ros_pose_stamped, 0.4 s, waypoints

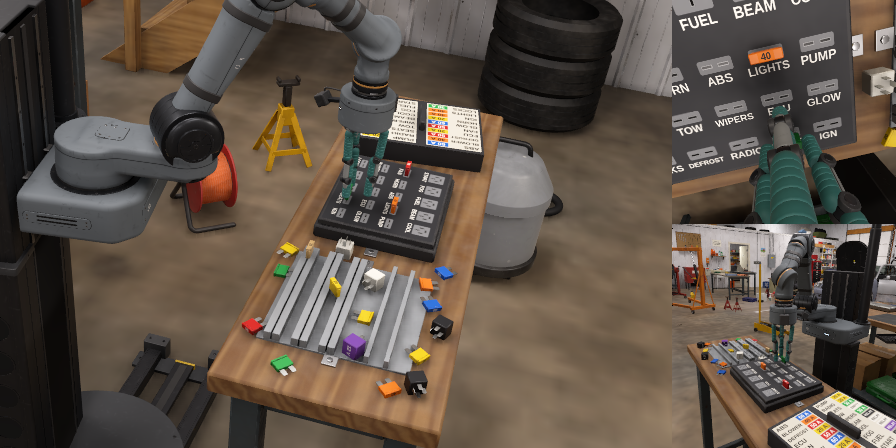R 509 154 69, 0 0 -100, 36 -93 0, 34. Base. Camera 499 -1274 927, -1 83 -55, 99 8 11
pose: {position: {x: 0.5094, y: 0.1540, z: 0.0689}, orientation: {x: 0.983, y: 0.183, z: -0.001, w: 0.000}}
gripper: {position: 0.0344}
base: {forward: 0.0000, left: 0.0000, turn_left: 0.000}

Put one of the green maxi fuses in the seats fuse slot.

pose: {position: {x: 0.5093, y: 0.1541, z: 0.0566}, orientation: {x: 0.983, y: 0.185, z: 0.001, w: 0.002}}
gripper: {position: 0.0224}
base: {forward: 0.0000, left: 0.0001, turn_left: 0.000}
